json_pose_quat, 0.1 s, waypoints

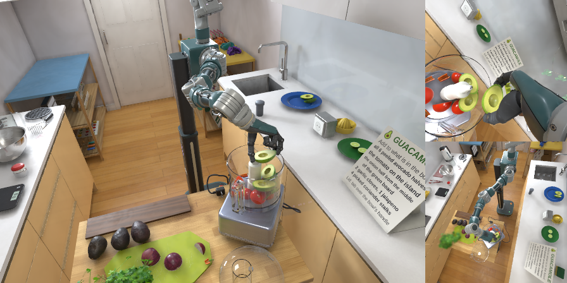R 6 -801 338, 2 -28 -96, 99 10 -1, 72, tips 16 1 125, 23 88 125, 6 89 125, -10 43 56, -22 42 51. Base. Camera -342 -1436 886, 22 80 -56, 95 -31 -7
{"arm": {"position": [0.006, -0.801, 0.338], "rotation": [0.103, 0.663, 0.735, -0.099], "gripper": 0.072, "thumb": [0.016, 0.001, 0.125], "index": [0.023, 0.088, 0.125], "middle": [0.006, 0.089, 0.125], "ring": [-0.010, 0.043, 0.056], "little": [-0.022, 0.042, 0.051]}, "base": [0.000, 0.000, 0.000]}

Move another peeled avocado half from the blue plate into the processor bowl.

{"arm": {"position": [0.008, -0.800, 0.307], "rotation": [0.103, 0.664, 0.734, -0.098], "gripper": 0.058, "thumb": [0.016, 0.018, 0.125], "index": [0.022, 0.082, 0.125], "middle": [0.007, 0.078, 0.123], "ring": [-0.011, 0.043, 0.056]}}
